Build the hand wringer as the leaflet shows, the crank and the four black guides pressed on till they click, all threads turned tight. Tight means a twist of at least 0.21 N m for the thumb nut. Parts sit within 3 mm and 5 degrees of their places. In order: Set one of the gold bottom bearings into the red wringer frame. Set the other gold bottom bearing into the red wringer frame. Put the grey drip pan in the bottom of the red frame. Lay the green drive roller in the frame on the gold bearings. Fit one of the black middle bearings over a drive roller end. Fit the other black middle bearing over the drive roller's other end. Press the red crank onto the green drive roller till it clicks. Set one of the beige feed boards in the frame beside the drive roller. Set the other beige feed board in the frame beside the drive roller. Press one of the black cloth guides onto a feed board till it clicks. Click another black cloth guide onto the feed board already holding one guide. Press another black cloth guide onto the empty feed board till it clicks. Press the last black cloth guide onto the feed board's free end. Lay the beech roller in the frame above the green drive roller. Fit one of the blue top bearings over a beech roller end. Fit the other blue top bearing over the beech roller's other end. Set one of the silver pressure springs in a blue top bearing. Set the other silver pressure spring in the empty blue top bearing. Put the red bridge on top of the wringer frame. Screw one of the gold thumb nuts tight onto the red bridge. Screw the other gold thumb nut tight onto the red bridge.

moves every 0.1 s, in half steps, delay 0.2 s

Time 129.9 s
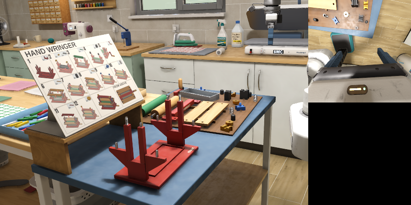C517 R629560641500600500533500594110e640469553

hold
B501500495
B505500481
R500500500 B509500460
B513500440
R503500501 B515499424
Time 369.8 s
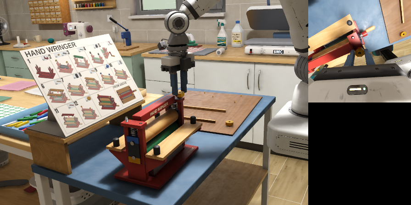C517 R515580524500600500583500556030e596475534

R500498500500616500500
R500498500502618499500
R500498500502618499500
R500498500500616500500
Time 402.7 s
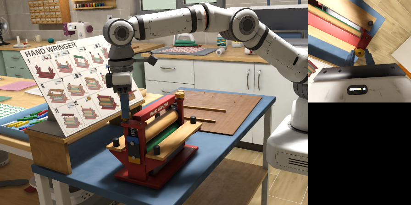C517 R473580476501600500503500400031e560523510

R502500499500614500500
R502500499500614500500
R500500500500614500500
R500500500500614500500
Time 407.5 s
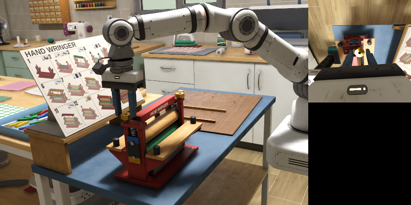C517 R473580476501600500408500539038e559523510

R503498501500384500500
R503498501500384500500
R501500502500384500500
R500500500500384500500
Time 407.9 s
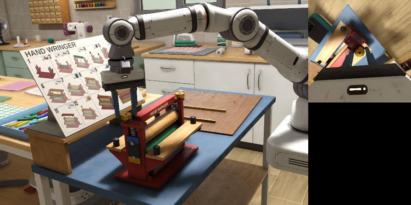C517 R473580476501600500409501460038e560523510

R500498500498384501500
R500498500498384501500
R499500503500392500493
R500500500500426500500
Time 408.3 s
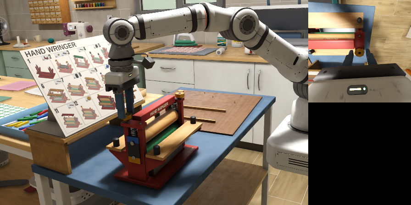C517 R473580476500600500467500406038e560523510

R500500500500464500500
R501498502500490500493
hold
R500500500500500500493
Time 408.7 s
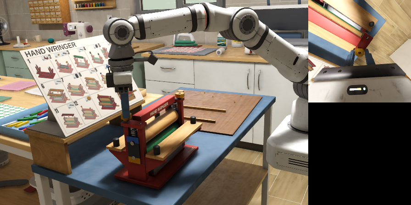C517 R473580476500600500511500401031e560523510

R500500500500500500504
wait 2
R500500500500546500500
R500500500500592500500
R500500500500614500500
R500500500500616500500
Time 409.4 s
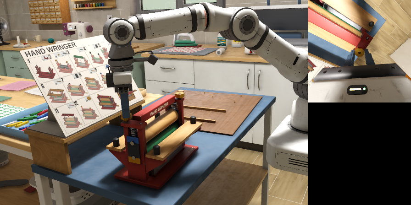C517 R473580476500600500501500400030e560523510

R500500500500616500500
R500500500500616500500
R500500500500616500500
R500500500500616500500
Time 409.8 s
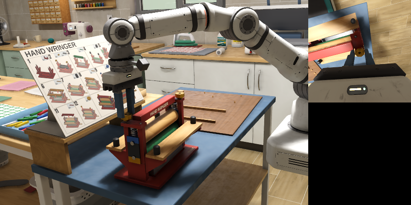C517 R473580476500600500428500431030e560523510

R500500500502616499500
R500500500502616499500
R500500500500616500500
R500500500500616500500
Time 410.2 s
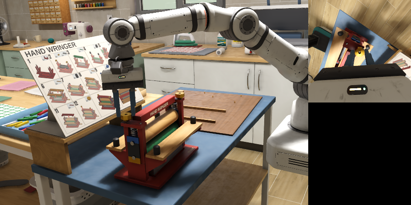C517 R473580476500600500400500505030e560523510

R500500500500616500500
R500500500500616500500
R500500500500616500500
R500500500500616500500
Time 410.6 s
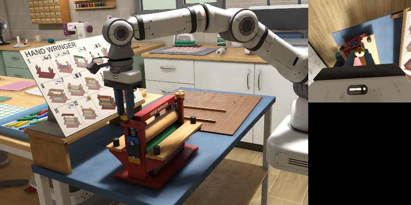C517 R473580476501600501436500577030e559524509

R500500500500616500500
R500500500500616500500
R500500500500616500500
R500500500500616500500
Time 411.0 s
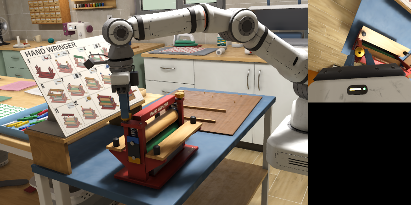C517 R473580476501600500512500599030e559524510

R500500500500616500500
R500500500500616500500
R500500500500616500500
R500500500500616500500
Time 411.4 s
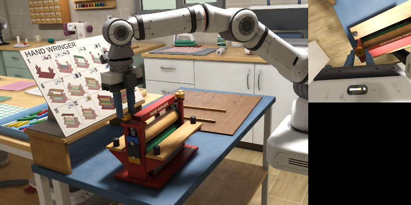C517 R473580476501600500581499559030e559523510

R500500500500616500500
R500500500500616500500
R500500500500616500500
R500500500500610500510
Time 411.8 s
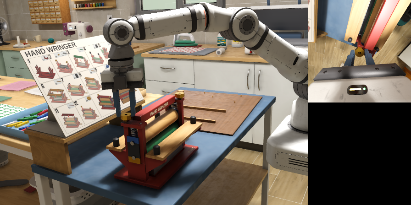C517 R473580476500600499598499481030e560523510

R500500500500574500508
R500498500500526500500
R500498500500462500500
R500500500500414500500
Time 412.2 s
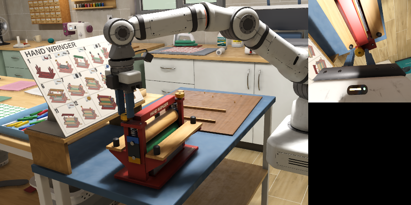C517 R473580476500600499562500422036e560522510

R500500500500388500500
R500500500500384500500
R500498500500384500500
R500500500500384500500
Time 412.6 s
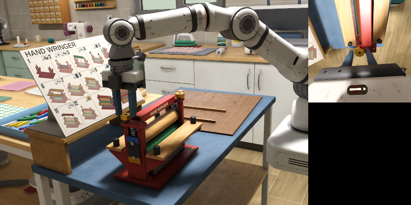C517 R473580476500600499591500458038e560523510

R500500500500384500500
R500500500500386500500
R500498500500386500500
R500500500500384500500
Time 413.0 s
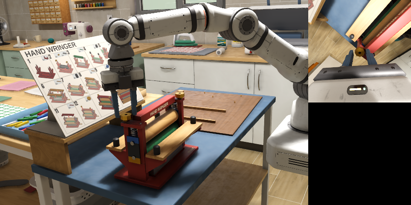C517 R473580476501600499592500538038e560523510

R500500500500384500500
R500500500500384500500
R500500500500384500500
R502500499500384500500
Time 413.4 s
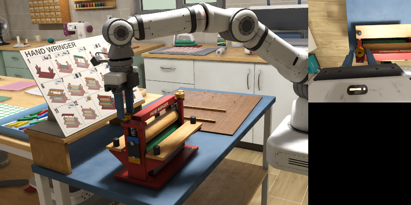C517 R473580476501600500536500593038e559523510

R502498499500384500500
R500498500500384500500
R500500500500386500500
R500500500500386500500
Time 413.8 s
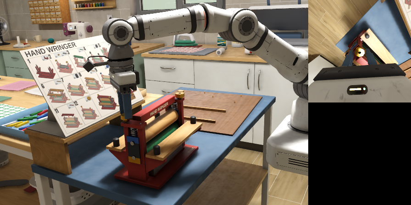C517 R473580476501600500456500590038e559524510

R502500499500384500500
R502498499500384500500
R500500500498384501500
R500498500498384501500
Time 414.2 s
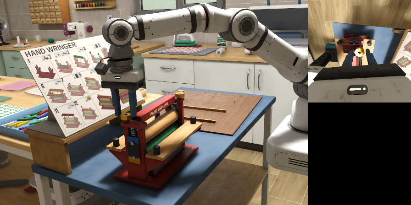C517 R473580476501600500404501530038e559524510

R501498502500384500500
R503500501500384500500
R500502500500386500500
R501500502500386500500
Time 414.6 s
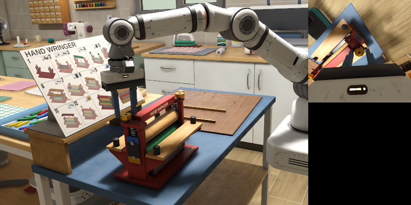C517 R473580476500600500413500450038e560523510

R501498502500384500500
R500498500500390500493
R500500500498426501500
R500500500500466500500
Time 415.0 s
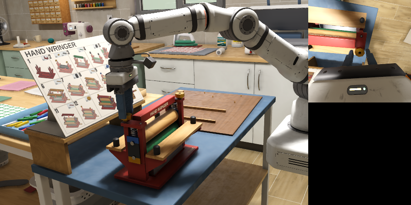C517 R473580476501600500477500403038e560523510

R500498500500490500500
R500500500
hold
R500500500500500500493
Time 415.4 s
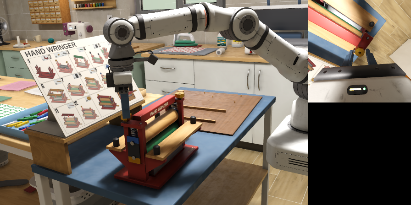C517 R473580476500600500511500401037e560523510

hold
hold
R500500500500546500500
R500500500500592500500
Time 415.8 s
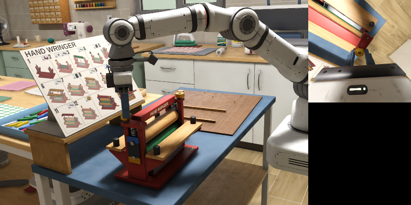C517 R473580476500600500511500401031e560523510

R500500500500614500500
R500500500500614500500
R500500500500616500500
R500500500500616500500
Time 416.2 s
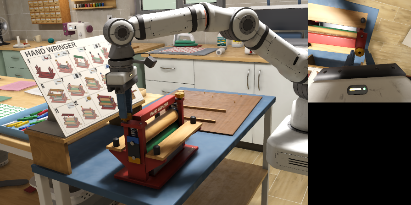C517 R473580476500600500462500408031e560523510

R500500500500616500500
R500500500500616500500
R500500500500616500500
R500500500502616499500
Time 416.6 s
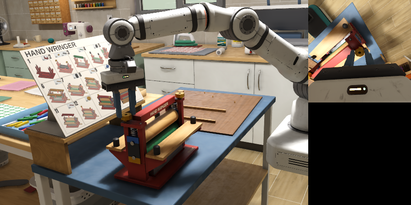C517 R473580476500600500406500465031e560523510

R500500500502616499500
R500500500500616500500
R500500500498616501500
R500500500500616500500
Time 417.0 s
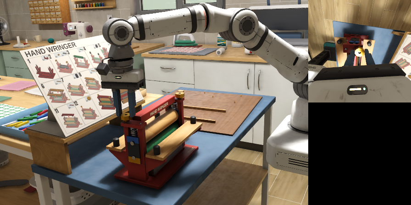C517 R473580476501600501410500544031e559524509

R500500500500616500500
R500500500500616500500
R500500500500616500500
R500500500500616500500
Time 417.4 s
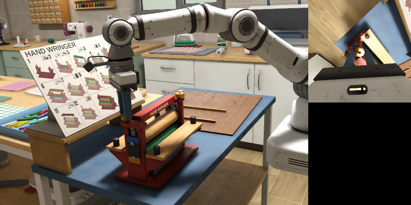C517 R473580476501600500471500596031e559524510

R500500500500618500500
R500500500500618500500
R500500500500616500500
R500500500500616500500
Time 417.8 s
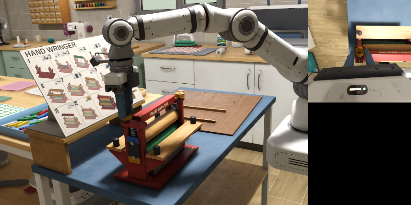C517 R473580476501600500551500586031e559523510

R500500500500616500500
R500500500500616500500
R500500500500616500500
R500500500500616500500
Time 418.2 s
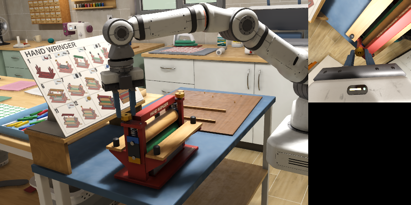C517 R473580476501600500598499521031e560523510

R500500500500616500500
R500500500500608500510
R500500500500572500508
R500500500500524500500
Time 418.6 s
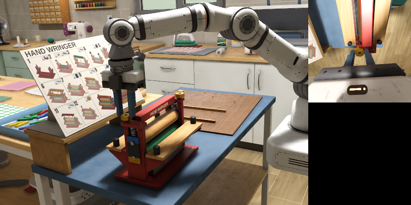C517 R473580476500600500582500443031e560523510

R500500500500462500500
R500500500500414500500
R500500500500390500500
R500498500500386500500
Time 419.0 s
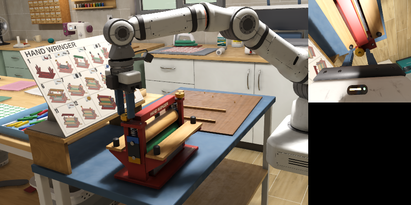C517 R473580476500600500569500427039e560523510

R500498500500384500500
R500500500500384500500
R500500500500384500500
R500500500500384500500
